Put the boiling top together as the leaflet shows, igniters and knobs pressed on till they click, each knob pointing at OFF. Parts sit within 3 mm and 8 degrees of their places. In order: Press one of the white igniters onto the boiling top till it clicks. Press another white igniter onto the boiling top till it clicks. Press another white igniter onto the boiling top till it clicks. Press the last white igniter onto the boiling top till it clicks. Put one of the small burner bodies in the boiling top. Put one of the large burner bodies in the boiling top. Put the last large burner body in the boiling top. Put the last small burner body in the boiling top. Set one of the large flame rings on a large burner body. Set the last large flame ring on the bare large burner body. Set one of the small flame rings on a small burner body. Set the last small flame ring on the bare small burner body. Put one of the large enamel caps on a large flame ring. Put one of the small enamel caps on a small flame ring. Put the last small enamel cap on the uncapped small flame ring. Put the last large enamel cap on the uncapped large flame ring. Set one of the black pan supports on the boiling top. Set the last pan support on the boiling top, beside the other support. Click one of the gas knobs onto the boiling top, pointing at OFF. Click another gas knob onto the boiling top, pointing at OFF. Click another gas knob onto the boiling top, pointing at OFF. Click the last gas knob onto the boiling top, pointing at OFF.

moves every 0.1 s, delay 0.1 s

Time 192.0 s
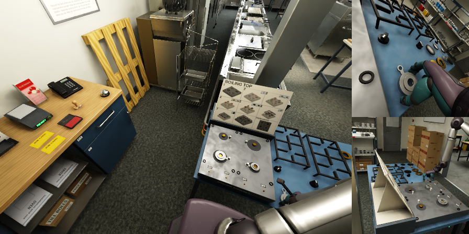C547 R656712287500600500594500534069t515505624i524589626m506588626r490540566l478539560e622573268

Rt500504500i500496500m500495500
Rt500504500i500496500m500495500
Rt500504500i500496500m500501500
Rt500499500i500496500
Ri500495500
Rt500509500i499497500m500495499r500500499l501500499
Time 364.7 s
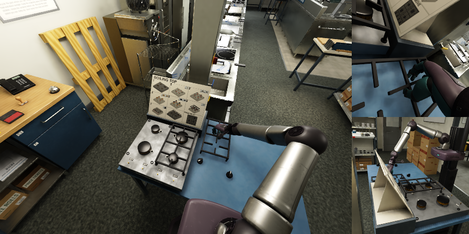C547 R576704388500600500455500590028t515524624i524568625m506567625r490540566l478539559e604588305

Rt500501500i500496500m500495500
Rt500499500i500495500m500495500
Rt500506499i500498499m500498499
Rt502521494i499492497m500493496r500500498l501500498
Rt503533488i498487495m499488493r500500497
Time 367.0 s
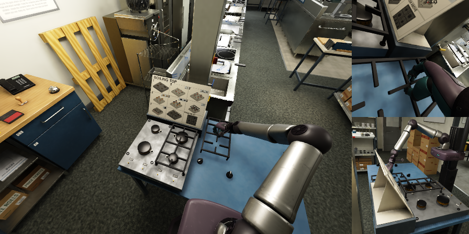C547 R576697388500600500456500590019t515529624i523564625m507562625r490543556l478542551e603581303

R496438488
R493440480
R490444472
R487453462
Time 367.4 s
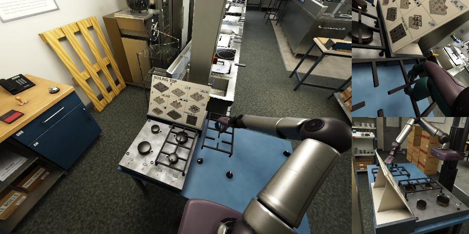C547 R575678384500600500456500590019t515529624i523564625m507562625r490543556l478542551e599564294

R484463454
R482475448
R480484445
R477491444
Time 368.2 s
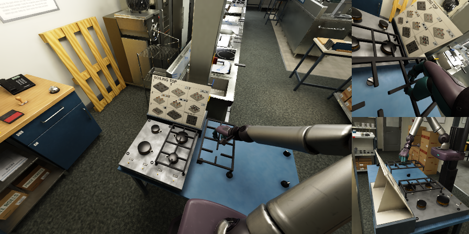C547 R558667350500600500456500590019t515529624i523564625m507562625r490543556l478542551e595546276

R445496484
R442496499
R442496509499501500500
R442496516e449496531
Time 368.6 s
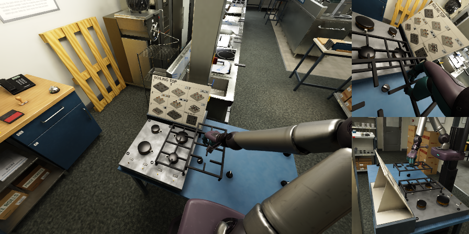C547 R542667347500600500456500590019t515529624i523564625m507562625r490543556l478542551e582542283

R443495520e447498528
R443496520e446500525
R444495520e440499520
R443494520e437501516
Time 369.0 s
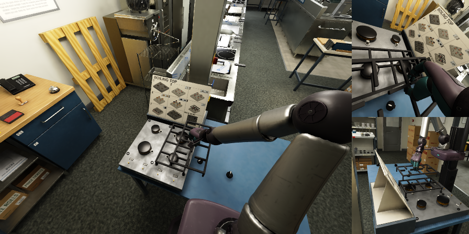C547 R523667353500600499456501590019t515529624i523564625m507562625r490543556l478542551e565542292

R444494520e434501511
R444494520e432503507
R445495520501501500500e431505503
R444495520e428508499
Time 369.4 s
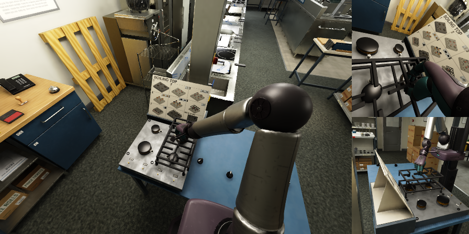C547 R503667360500600499456501590019t515529624i523564625m507562625r490543556l478542551e543542295

R444494520e426512494
R444494520e424515490
R444495519e425520487
R445497519e428526486
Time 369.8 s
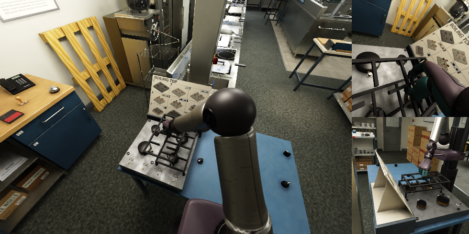C547 R484667368500600499457501590019t515529624i523564625m507562625r490543556l478542551e520547293

R445500520i499486495m498484492e432531487
R446506519e438538492
R450514518e447542497
R460524514e460542503
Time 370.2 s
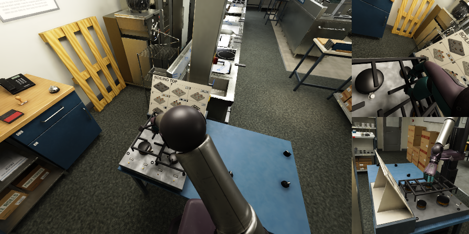C547 R466669375500600499457501590019t515529624i523564625m507562625r490543556l478542551e499558290

R473530509
R486528504
R495522501
R500511500
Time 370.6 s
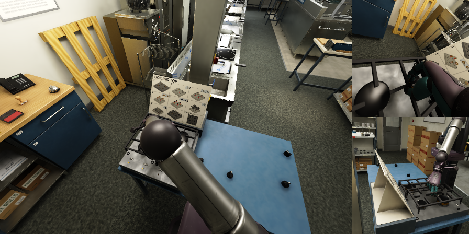C547 R456680378501600499457501590019t515529624i524564625m507562625r490543556l478542551e493568293

hold
hold
hold
hold
hold
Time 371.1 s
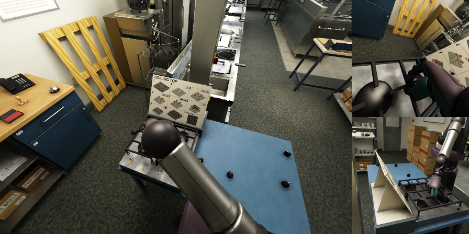C547 R456683378500600500457500590019t515529624i524564625m507562625r490543556l478542551e493569294

R502495499
R503494499
hold
hold
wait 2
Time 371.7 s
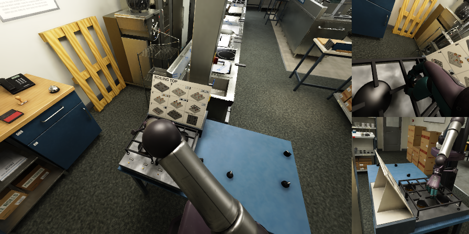C547 R456683378500600500457500590019t515529624i524564625m507562625r490543556l478542551e493569294

R501499498500501500500
R502502498
R502504498500502500500
R502504499
hold
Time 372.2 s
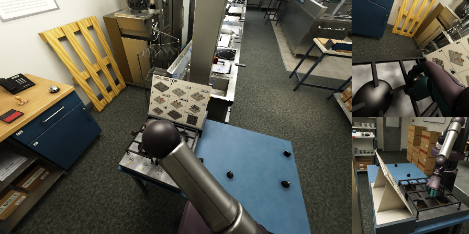C547 R457685378500600500459500591019t515529624i524564625m507562625r490543556l478542551e493571295

R501499499
hold
hold
hold
hold
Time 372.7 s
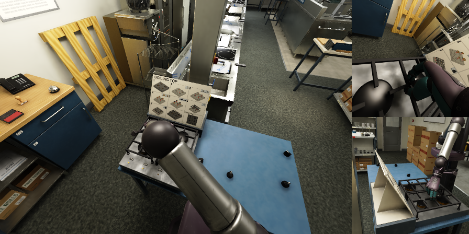C547 R457686378500600500459500591019t515529624i524564625m507562625r490543556l478542551e492571295

hold
R500495498
R500496498
R500498498
R500500498t505531487
R501502499
R501501499
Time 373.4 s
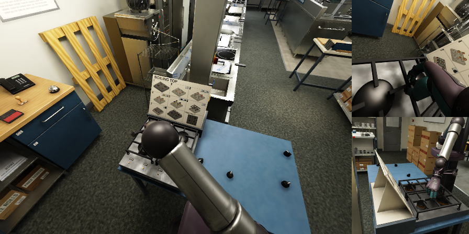C547 R456687378500600500459500591019t516529624i524564625m507562625r490543556l478542551e492572296

R501500499
hold
R501496498
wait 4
R501499498t502517495i499493498m498491496
Rt500499500i500499500m500499500
Rt500498500i500502500m500502500
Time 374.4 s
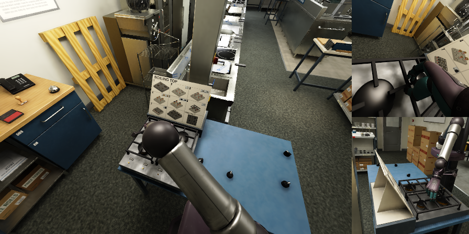C547 R456688378500600500459500591021t515528624i523564625m507563625r490543556l478542551e492573296

R502497498500500500500t500497500i500504500m501504500
R503489497t500491500i500511500m500512500r500499502l500499501
R507480496t500485500i500518500m499518500r500497503l501498505
R522473491t500489500i500511500m499512500r500499505l500499503
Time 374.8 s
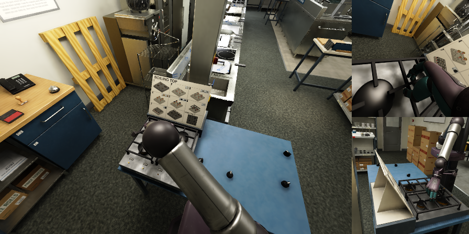C547 R457685378500600500459500591042t515518624i523576625m507575625r490542558l478541553e493571296

R539472486t500495500i500503500m499505500r500499503l501498504
R556478481500501500500r500500502l501498503
R564486478500502500500t500501500m500499500r500501504
R568493476499503500500r500500504l500500502
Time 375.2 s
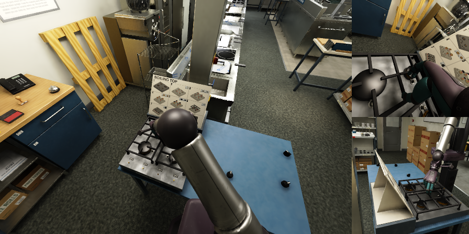C547 R472678373500600500460500592051t515513624i523579625m507580625r490541562l479538557e508557298

R568497475499503500500r500500502
R568498475500503500500r500500502l500500501
R567499475500504500500r500499501l500500501e574486509
R567499475500504500500e571489504
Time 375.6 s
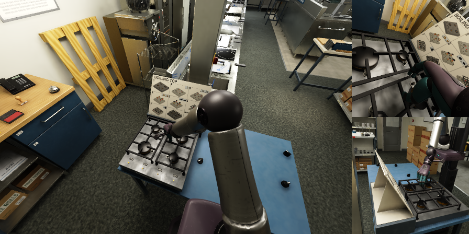C547 R495677366500600500464500593050t515514624i523579625m507579625r490541565l478539559e533550303

R568499475499504500500r500499501
R568499476500504500500
R568499476500504500500
R568499476500505500500
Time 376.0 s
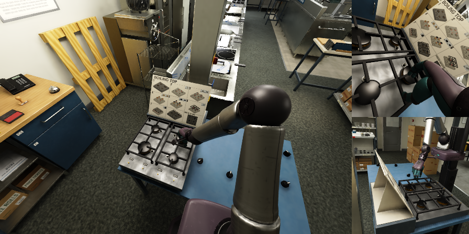C547 R518677358500600500468500595050t515514624i523579625m507579625r490540566l478539559e556548301

R568500476500504500500
R568500475499505500500
R569500475499504500500
R569499476500504500500
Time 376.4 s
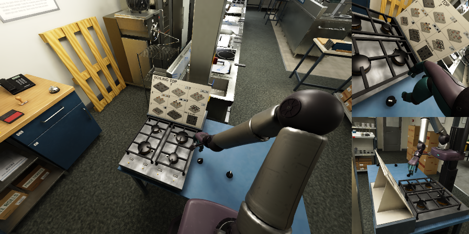C547 R540678350500600500473500596050t515514624i523579625m507579625r490540566l478539559e575547294

R569500476500504500500
R568500476500505501500
R568500476500505501500
R568500475500505500500
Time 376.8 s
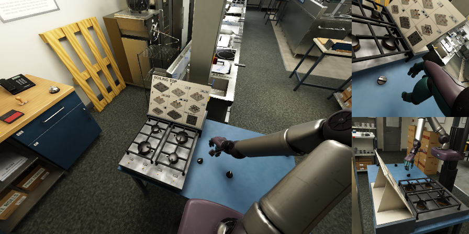C547 R566678342500600500479500598050t515514624i523579625m507579625r490540566l478539559e594548281

R568499476500504500500
R568500476500504500500
R568500476500504500500
R568500476500505500500
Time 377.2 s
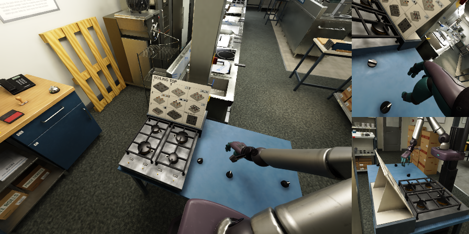C547 R586678335500600500483500599050t515514624i523579625m507579625r490540566l478539559e609552263

R568499476500505500500
R568500476500505500500
R568500476500504500500
R567501476500504500500
